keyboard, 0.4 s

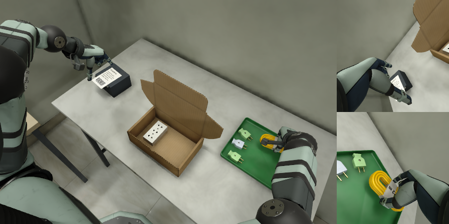R 395 707 360, 1 100 1, 43 -1 90, 30, tips 13 10 104, 13 67 105, 5 38 53, -9 36 47. L -240 517 551, 0 100 0, -62 0 -78, 61, tips 13 11 103, 13 -89 104, 5 -37 62, -8 -34 55. Base. Camera 769, -1 81 58, 100 1 0

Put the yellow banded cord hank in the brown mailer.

R> a72 r20 s28 q15 l1 x15 thumb 0 -1 1 index 0 1 2
